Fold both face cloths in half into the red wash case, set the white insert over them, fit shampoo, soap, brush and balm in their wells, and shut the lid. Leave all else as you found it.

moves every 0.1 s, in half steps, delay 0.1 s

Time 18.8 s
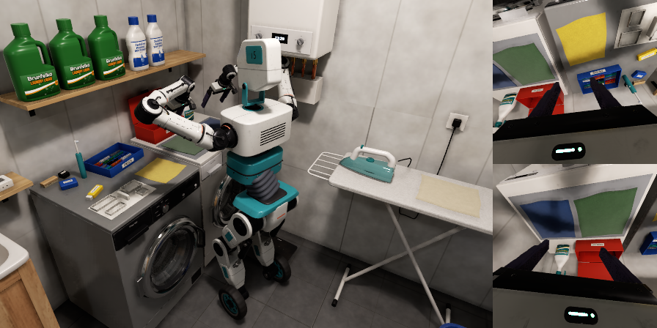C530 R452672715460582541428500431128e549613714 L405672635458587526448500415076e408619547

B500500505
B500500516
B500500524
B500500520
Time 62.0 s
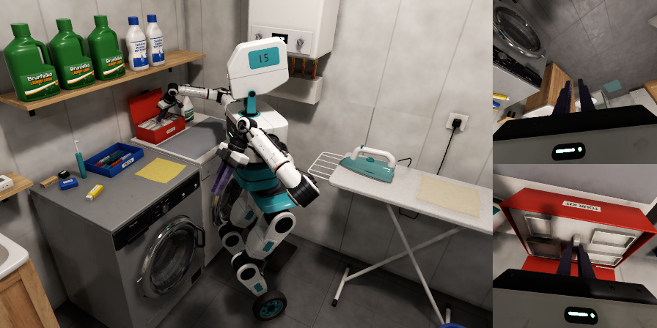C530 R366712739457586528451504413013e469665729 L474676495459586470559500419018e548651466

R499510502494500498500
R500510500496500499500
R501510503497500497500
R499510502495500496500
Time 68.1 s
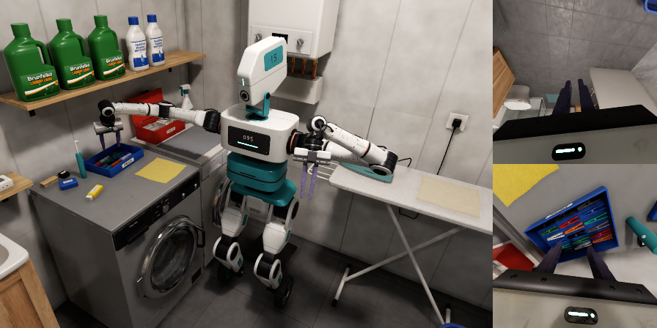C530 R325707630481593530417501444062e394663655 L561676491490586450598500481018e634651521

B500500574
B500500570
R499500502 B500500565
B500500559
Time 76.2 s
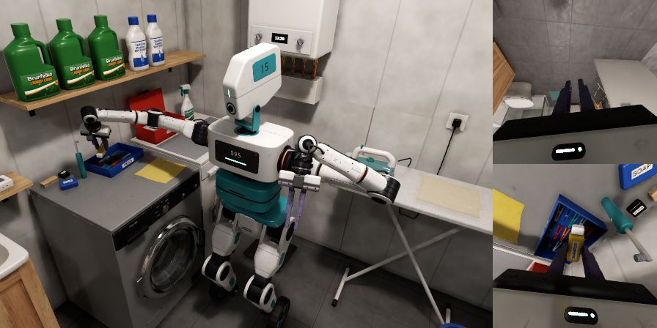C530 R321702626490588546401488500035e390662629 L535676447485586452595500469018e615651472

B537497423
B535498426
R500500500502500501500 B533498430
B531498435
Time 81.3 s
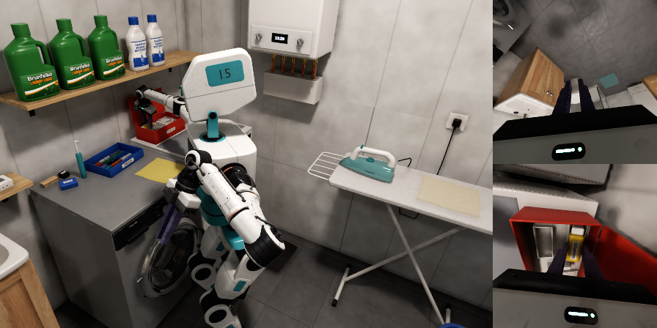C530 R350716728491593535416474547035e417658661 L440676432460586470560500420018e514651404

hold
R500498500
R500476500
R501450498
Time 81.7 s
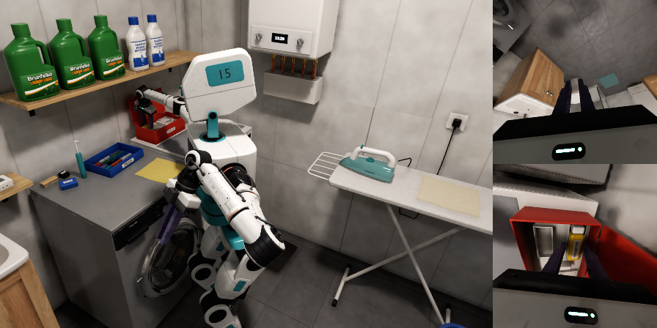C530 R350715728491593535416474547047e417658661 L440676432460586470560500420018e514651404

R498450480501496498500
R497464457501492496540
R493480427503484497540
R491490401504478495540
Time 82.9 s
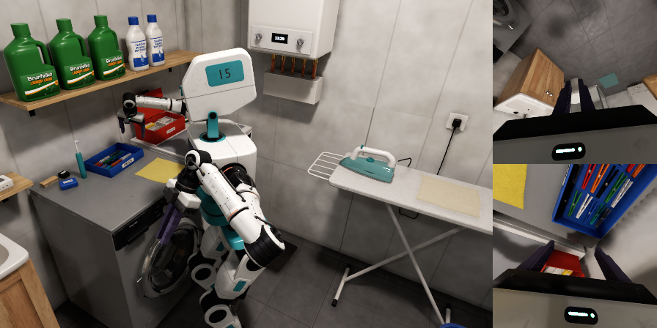C530 R344705668482590540402479504102e426660665 L440676432460586469560500420018e514651404

R478510374506474494500
R474510375506476495500
R470510375508476496500e429474459 Le499500502
R465508378509476497500e420468446
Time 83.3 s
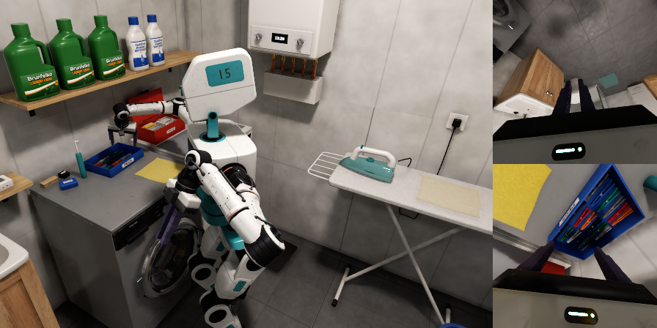C530 R339708641477588542403483484102e415658660 L440676432460586469560500420018e514651404

R459506383511478499500e421470438
R457512384511480497500
R447512387511480497500
R438512391511482499500
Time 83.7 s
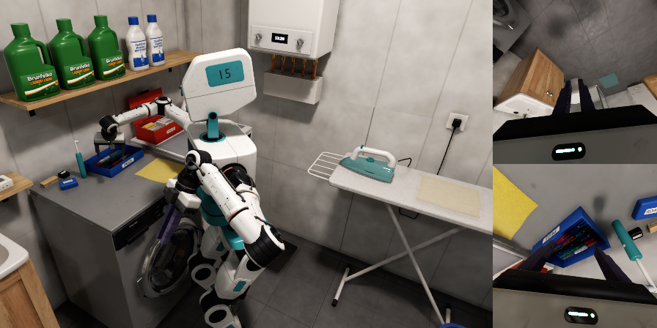C530 R330709615472584546407487467102e397652645 L440676432460586469560500420018e514651404

R430512394512484502500
R425512399516484503500
R416512407518482503500e448500377
R409514417522484505500e461508370
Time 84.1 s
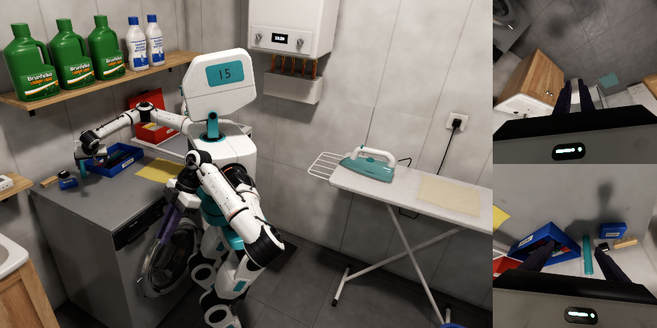C530 R314712592466579551411492455102e381651621 L440676432460586469560500420018e514651404

R406510446525486506500e475518379
R410510480527488508500e487528402
R422508507526490510500e495532429
R437510520522492509500e498536447 Le498500499
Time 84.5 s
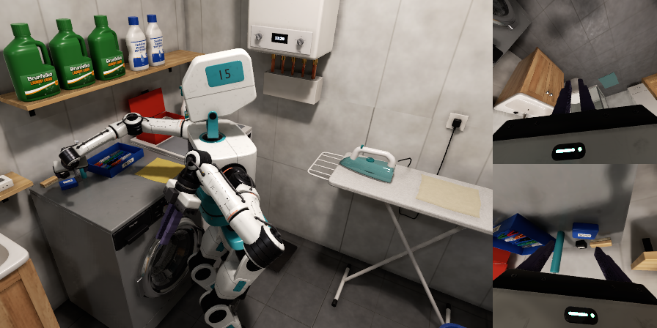C530 R295715582459567562416498446102e375654594 L440676432460586470560500420018e514651404

R459506517515496507500
R482502509
R494500505501498503500
hold
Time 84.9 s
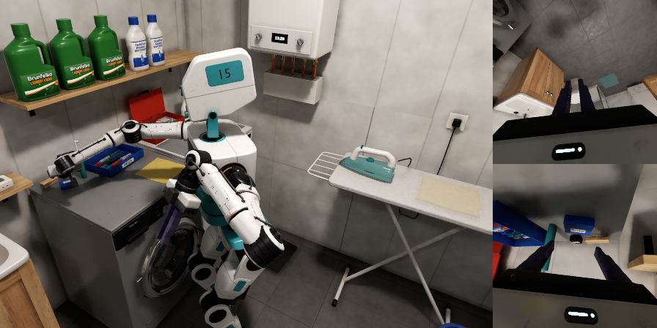C530 R288716584455559567417500444102e375660585 L440676432460586470560500420018e514651404

hold
hold
R499516502500498500500
R499534502500496500500
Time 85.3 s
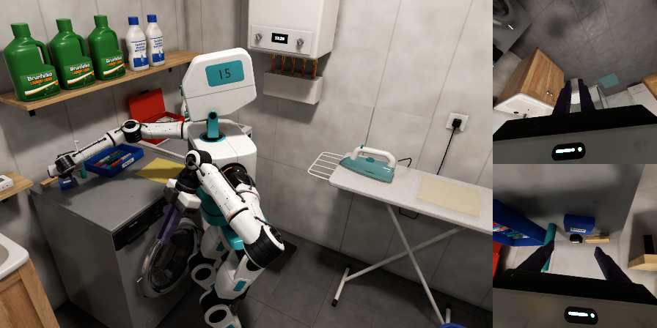C530 R287716585454559567418500443102e375660586 L440676432460586470560500420018e514652404

R497544501500496500500
R498544499500496500500
R498540499500496500500
R498534499500496500500
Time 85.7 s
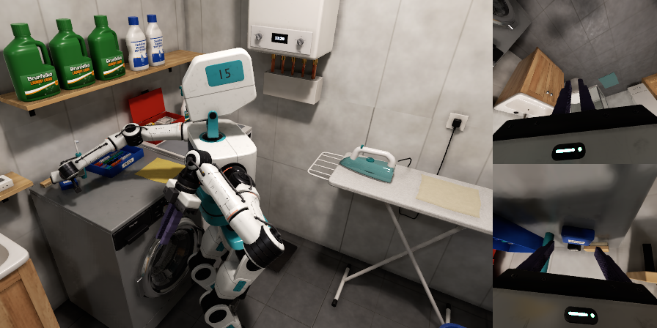C530 R287725585452559565419500441102e375664587 L440676432460586470560500420018e514652404

R498520499
hold
hold
R500498500500500500460
R499500502500500500460
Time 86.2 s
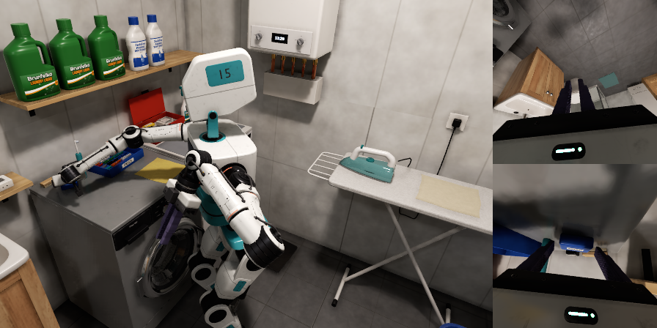C530 R287729585451559565420500440102e375667586 L440676432460586470560500420018e514652404

R500500500500500500460
hold
hold
R500500500500500500460
R500500500500500500490
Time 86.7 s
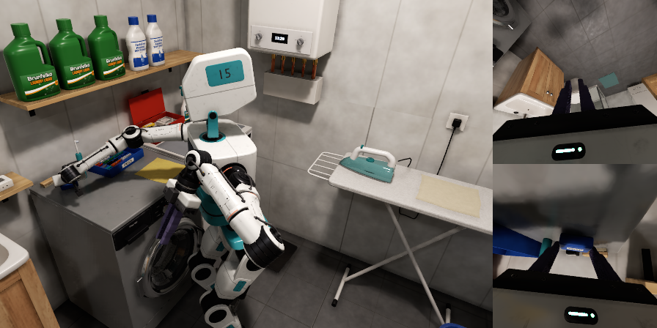C530 R287729585451559565420500440075e375667586 L440676432460586470560500420018e514652404

R500500500500500500490
R500500500500500500490
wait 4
R508478496500498500500
R520458489500496500500
R544448474500490500500e496450545
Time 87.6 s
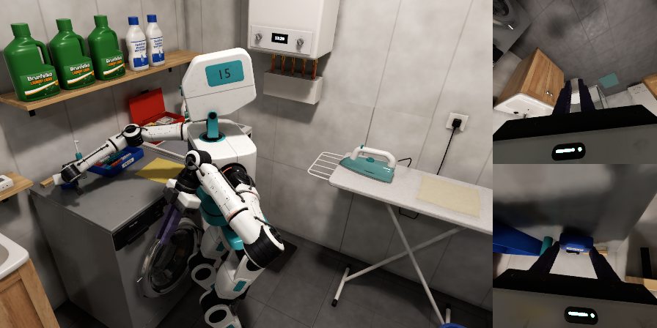C530 R288726584450559564421500439075e375665588 L440676432460586470560500420018e514652404

R566448462500486500500e501446551
R573456473501486498500
R568468496499488497500
R559472533497490495500
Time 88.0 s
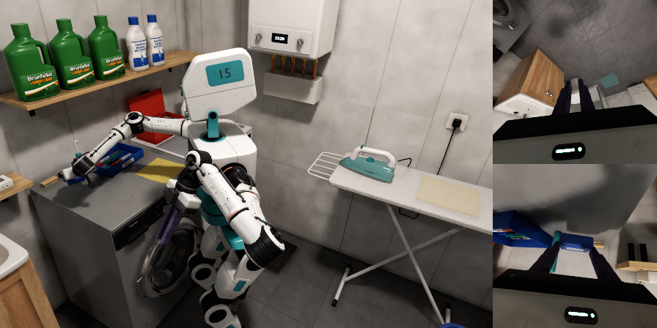C530 R302716578444559558428500431075e375655600 L440676432460586470560500420018e514651404

R556474568496492492500
R553478592494494492500e543476618
R547482605494494492500
R542486614494494492500
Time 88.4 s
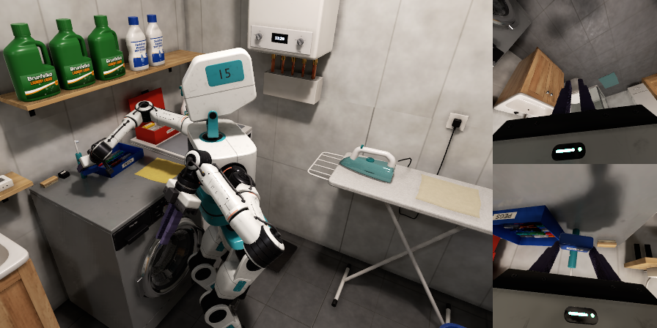C530 R314710593442564551433500426075e381650622 L440676432460586470560500420018e514652404

R539486617494496492500
R535488616494496492500
R533488615494496492500
R531488615494496492500
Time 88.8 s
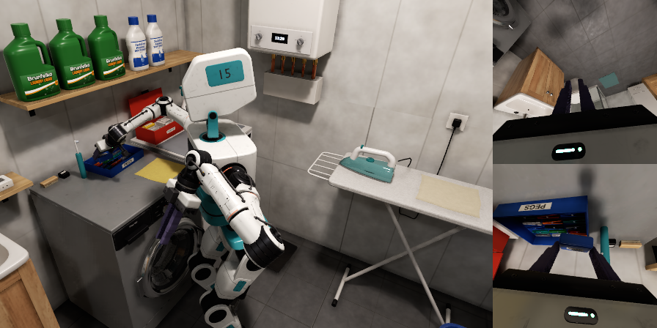C530 R322708619444570545437500423075e399652647 L440676432460586470560500420018e514652404

R531488616494496492500
R531490616496498492500
R529490616496498492500
R526490617496498492500e580542527
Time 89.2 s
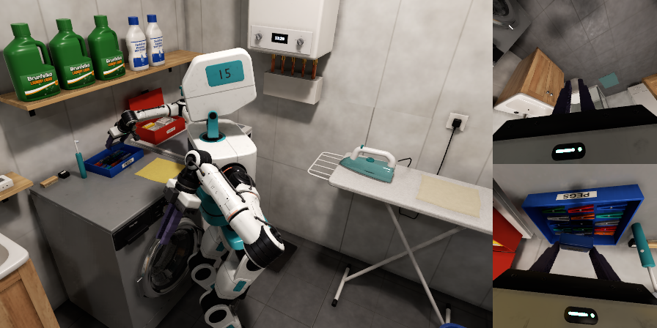C530 R329705644447575540439500421075e421660662 L440676432460586470560500420018e514652404

R526490617496496492500
R529492616496496492500
R529492616495498494500
R529490616497498495500
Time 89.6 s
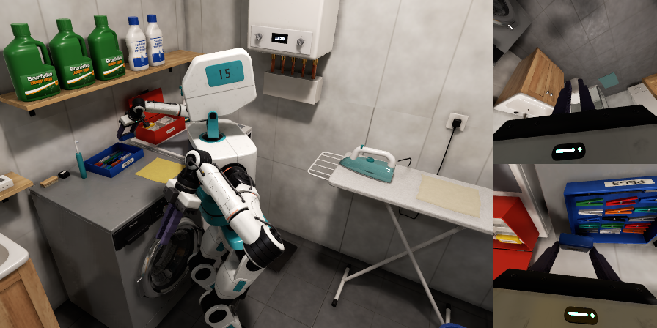C530 R335703670451579535442500419075e436668667 L440676432460586470560500420018e514652404

R529490616497496495500e531520501
R531492616497496495500e521514500
R531492616499496496500e513508500
R531492616501496496500e504504499
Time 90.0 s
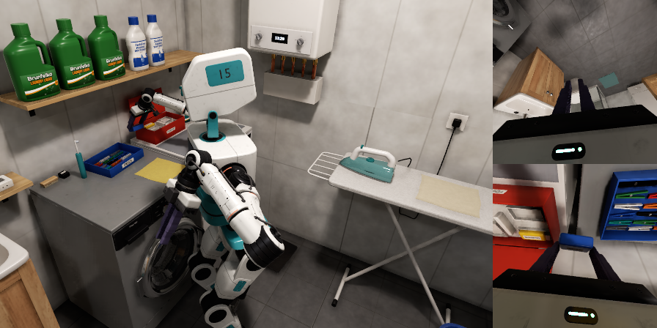C530 R341702696453582531444499417075e443672668 L440676432460586470560500420018e514651404

R531492615e496498501
R533492615502498501500e489494501
R533492615504496501500
R535494616505496506500
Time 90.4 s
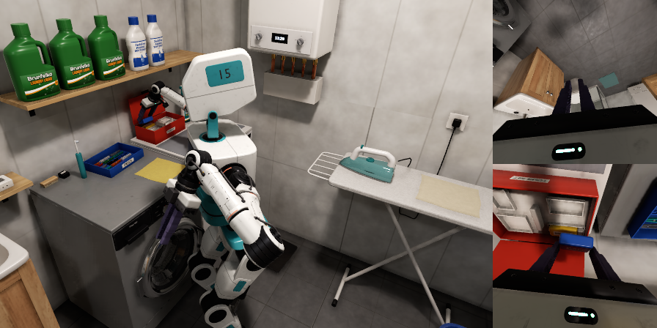C530 R349700721452583529447499415075e443672668 L440676432460586470560500420018e514652404

R540496615508496509500
R545500610514498517500
R547502605519498525500
R548506595520496529500
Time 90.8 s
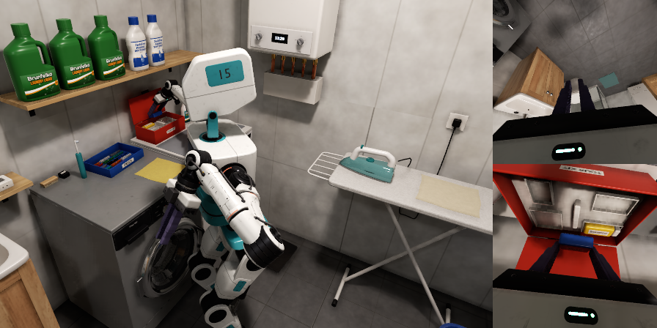C530 R358700746443576532450499414075e440670668 L440676432460586470560500420018e514652404

R543510578518496529500
R531518556514500521500
R517526533509500511500
R508536515505500506500
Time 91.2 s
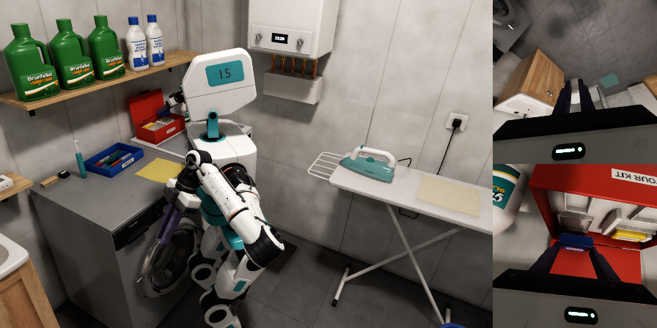C530 R366704761430560538452500412075e444674667 L440676432460586470560500420018e514652404

R501538504
R500524500
hold
hold
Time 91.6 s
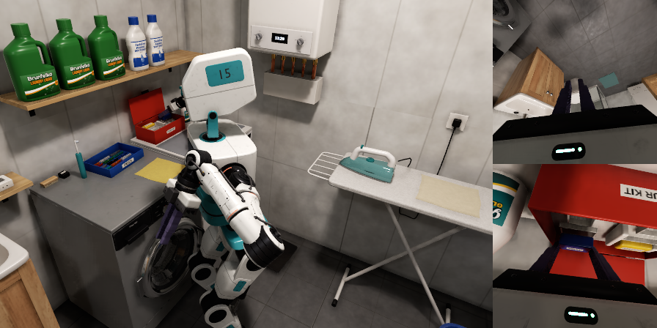C530 R367711762429559539452500412075e443678667 L440676432460586470560500420018e514652404

hold
hold
R500502500
R498506499
R498510499
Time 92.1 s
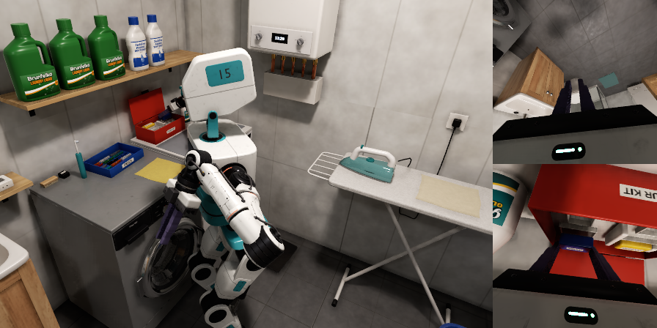C530 R367711762429559539452500412075e443677667 L440676432460586470560500420018e514652404

R500512500
R503512499
R501510498
R500510500
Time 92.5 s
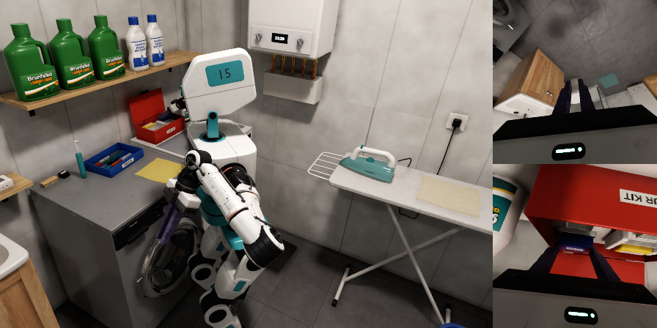C530 R367713762429559539452500412075e443679666 L440676432460586470560500420018e514652404

R500510500
R500510500
R500508500
hold
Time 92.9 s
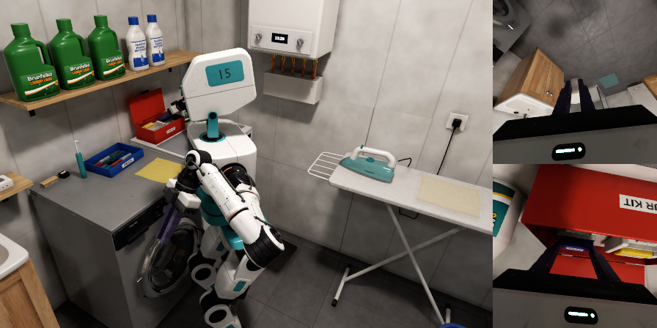C530 R366715762429559539452500412075e443679666 L440676432460586470560500420018e514652404

R502504501
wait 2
R502506501501500498510
R502506501501500498508
hold
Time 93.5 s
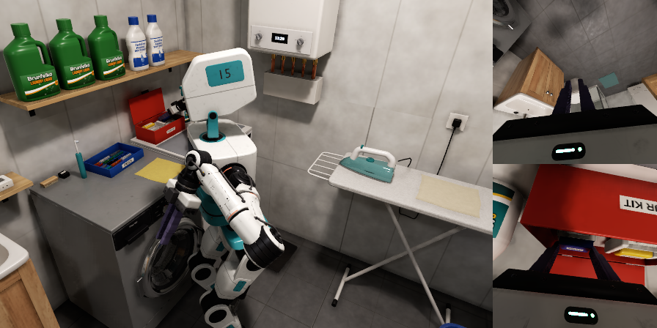C530 R366715762429558539452500412075e443680666 L440676432460586470560500420018e514652404

hold
hold
R500502500
R500490500
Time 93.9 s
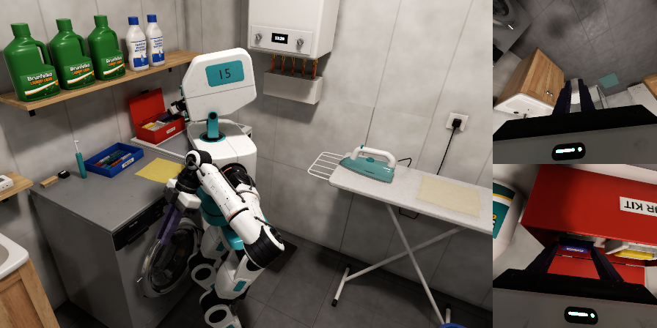C530 R366716762429559539452501412083e443680666 L440676432460586470560500420018e514652404

R500462500
R497442495498496499500
R497442484499492497500
R494452460498480493535
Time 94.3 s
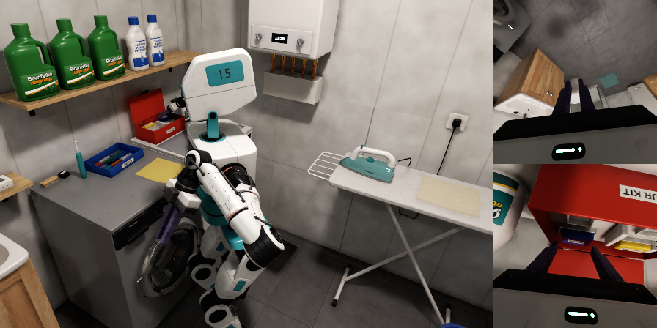C530 R367709762429559538453500412083e443677667 L440676432460586470560500420018e514652404

R491466428495462488500
R489476400495448484500
R491484386496442480500
R495490381496440480500
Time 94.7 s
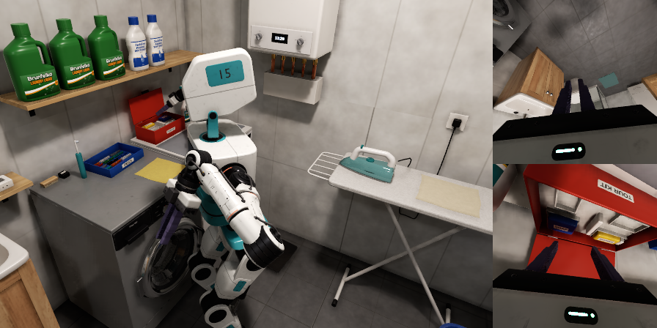C530 R365701747427566518477501403093e444672668 L440676432460586469560500420018e514652404

R501496381498438479500
R506500380500438479500
R508502381503440478500
R511504397506446481500
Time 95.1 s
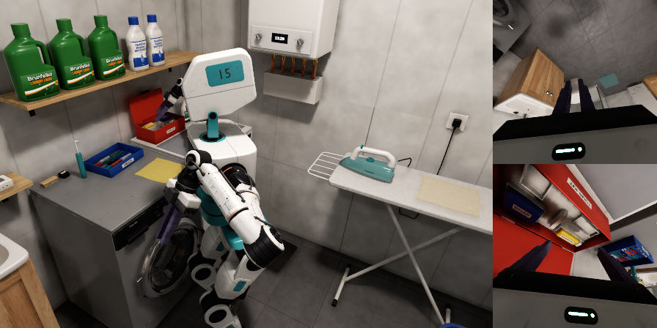C530 R365699722438577487522501402118e443669668 L440676432460586469560500420018e514652404

R510502419504458487500
R508502448500472492500e494504498
R503502476499486496500e488504498
Re494502498
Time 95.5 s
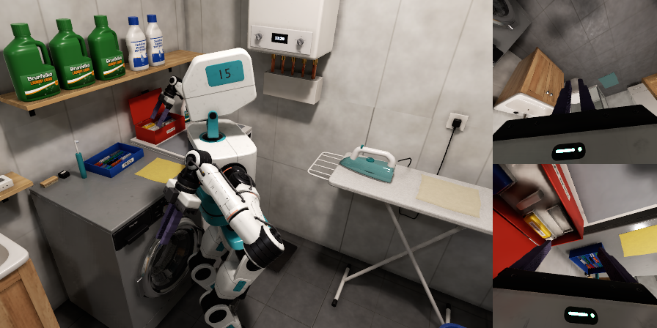C530 R367700704453584473551500414118e443670668 L440676432460586470560500420018e514652404

hold
hold
B500500503
B500500511
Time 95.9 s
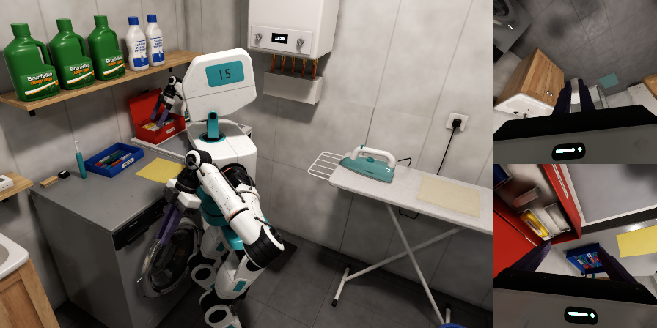C530 R367700703454584472552500415118e442670668 L440676432460586470560500420018e514652404

B500500523
R498500499 B500500536
R497500497 L503500499 B500500548
B500500558
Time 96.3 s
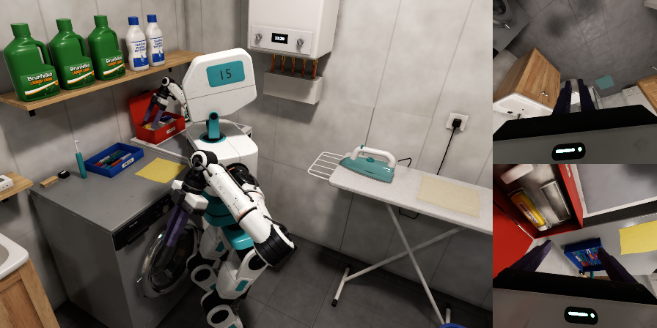C530 R357700695456584469558500418118e434670665 L447676429462586467565500424018e523652406

B500500565
R498500499 B500500570
B500500573
B500500574
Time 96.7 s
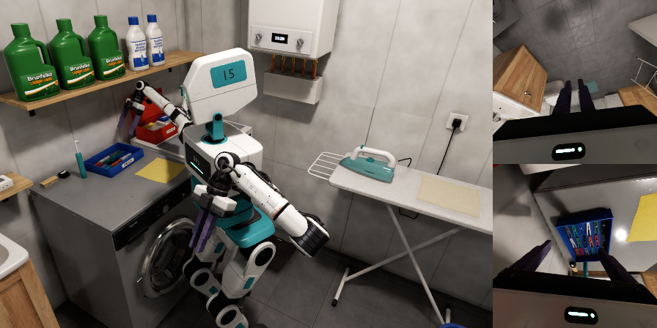C530 R329700667463584461573500431118e411670652 L470676424469586460578500438018e548652416

B500500573
B500500569
B500500562
B500500553
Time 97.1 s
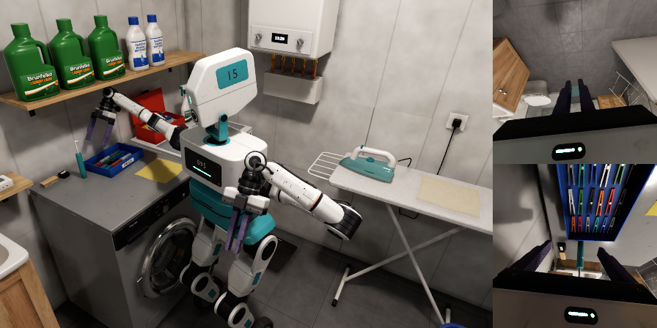C530 R305700628473584454586500449118e388670633 L496676423478586454590500457018e574652433

R501500503 B500500543
B500500531
R501500503 B500500518
L498500499
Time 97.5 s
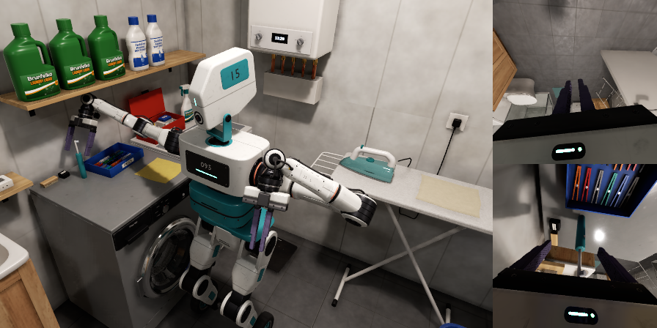C530 R294700603479584450592500461118e376670618 L512676426485586452595500470018e588652446

R501500504
hold
R500500500
hold
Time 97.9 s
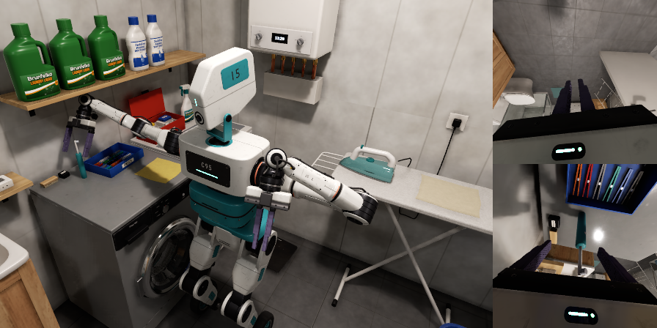C530 R294700602480584450593500462118e375670617 L513676426485586452596500471018e589652447

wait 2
B502500500
B511500501
B526500503
B541500505
